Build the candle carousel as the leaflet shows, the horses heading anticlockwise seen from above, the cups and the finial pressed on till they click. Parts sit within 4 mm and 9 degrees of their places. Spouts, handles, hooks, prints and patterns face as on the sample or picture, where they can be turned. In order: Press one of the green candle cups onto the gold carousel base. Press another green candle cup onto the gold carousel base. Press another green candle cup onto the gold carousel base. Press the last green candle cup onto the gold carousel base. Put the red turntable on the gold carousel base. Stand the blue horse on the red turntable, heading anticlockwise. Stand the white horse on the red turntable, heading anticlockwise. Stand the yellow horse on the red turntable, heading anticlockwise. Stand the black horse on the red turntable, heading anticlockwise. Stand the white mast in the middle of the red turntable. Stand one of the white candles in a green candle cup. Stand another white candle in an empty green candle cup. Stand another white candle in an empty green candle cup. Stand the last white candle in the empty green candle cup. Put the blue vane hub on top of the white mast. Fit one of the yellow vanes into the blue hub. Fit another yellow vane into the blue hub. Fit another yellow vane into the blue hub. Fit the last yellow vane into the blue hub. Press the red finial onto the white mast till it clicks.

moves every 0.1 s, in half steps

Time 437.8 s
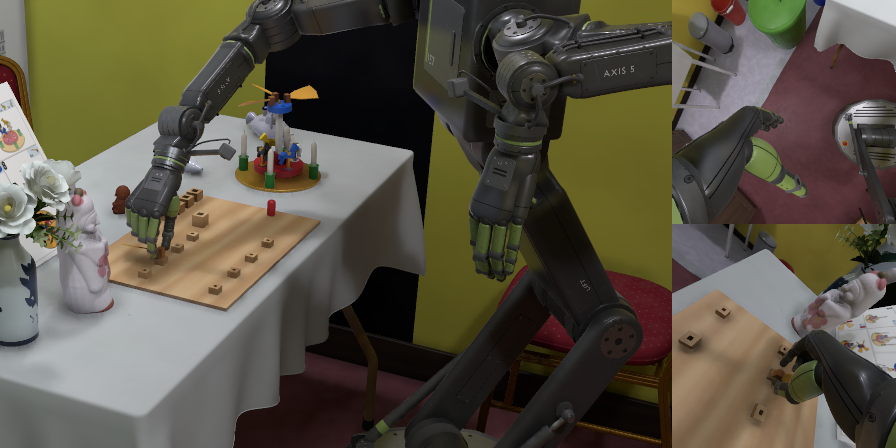C525 R433720687501600499463500407011t515528624i515565625m507543574r490541566l479539559e476635766 L563657582538583542555444562096t515512623i521394624m504394625r487393622l472396602e633588590

Rt500504500i500496500
Rt500504500i500496500
Rt500504500i500496500
Rt500504500i501496500
Rt500504500i501496500
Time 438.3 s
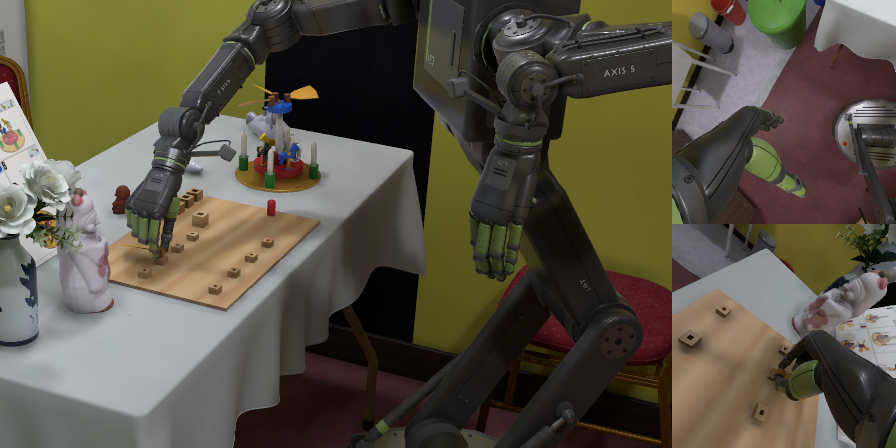C525 R433720687501600499463500407003t515534624i516559625m507543574r490541566l479539559e476635766 L563657582538583542555444562096t515512623i521394624m504394625r487393622l472396602e633588590

Rt500504500i501496500
Rt500499500i500496500
Rt500503499i500497499
Rt501508497i501494497m500500498r500500498l500500499
Rt501513496i502490496m500500497r500500497l500500497
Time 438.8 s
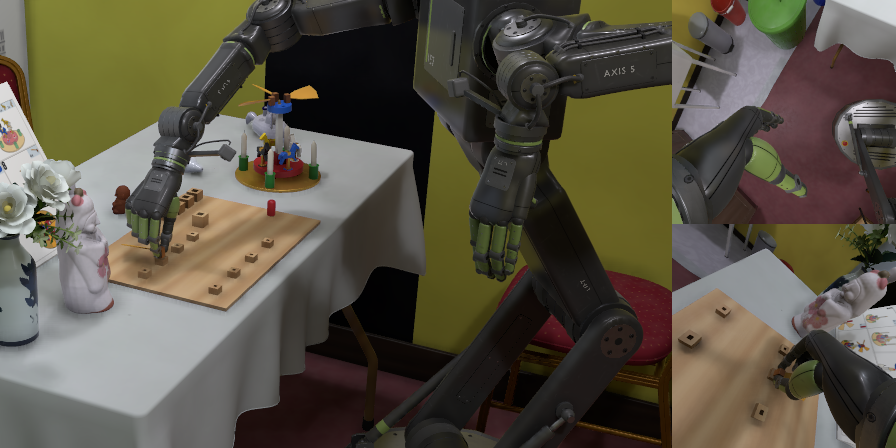C525 R433720687501600499463500407000t515535624i516557625m507543573r490541565l479539559e476635766 L563657582538583542555444562096t515512623i521394624m504394625r487393622l472396602e633588590

Rm500500497
Rm500500497r500500497l501501497
Rm500500497r500500497
Rm500500497l501501498
Rm500500497r500500497l500500498
